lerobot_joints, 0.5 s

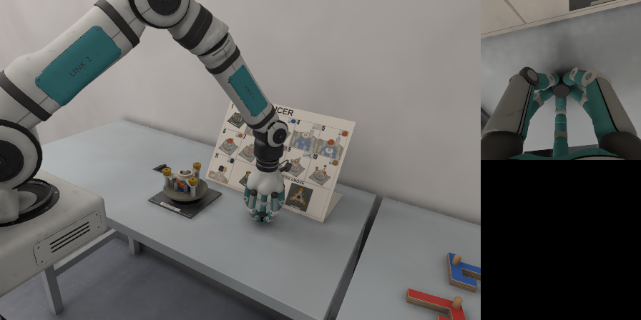R joints 27 43 98 0 38 130, 554 -255 18, 1 0 -100, -92 -39 0, 23, tips 0 -18 146, 18 -6 146, 12 16 145, -12 16 146, -18 -6 145. Torso joints 664. Base. Camera -175 -571 565, 79 43 -43, 50 -86 5
{"j1.pos": 27.4, "j2.pos": 43.2, "j3.pos": 98.2, "j4.pos": 0.1, "j5.pos": 38.2, "j6.pos": 129.8, "grip.pos": 14, "thumb_x.pos": 0.0, "thumb_y.pos": -18.4, "thumb_z.pos": 145.6, "index_x.pos": 18.1, "index_y.pos": -5.9, "index_z.pos": 145.7, "middle_x.pos": 11.8, "middle_y.pos": 16.1, "middle_z.pos": 145.2, "ring_x.pos": -11.5, "ring_y.pos": 15.9, "ring_z.pos": 145.8, "little_x.pos": -17.9, "little_y.pos": -6.0, "little_z.pos": 145.1, "t1.pos": 664.4, "forward.pos": 0.0, "left.pos": 0.0, "turn_left.pos": 0.0}

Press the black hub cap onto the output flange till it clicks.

{"j1.pos": 27.4, "j2.pos": 39.2, "j3.pos": 98.8, "j4.pos": 0.1, "j5.pos": 41.5, "j6.pos": 129.8, "grip.pos": 4, "thumb_x.pos": 0.0, "thumb_y.pos": -3.9, "thumb_z.pos": 138.2, "index_x.pos": -2.9, "index_y.pos": 1.1, "index_z.pos": 132.7, "middle_x.pos": -0.7, "middle_y.pos": -0.4, "middle_z.pos": 132.7, "ring_x.pos": 1.6, "ring_y.pos": -2.6, "ring_z.pos": 132.3, "little_x.pos": 0.7, "little_y.pos": 0.1, "little_z.pos": 133.5, "t1.pos": 664.3, "forward.pos": 0.0, "left.pos": -0.1, "turn_left.pos": 0.0}
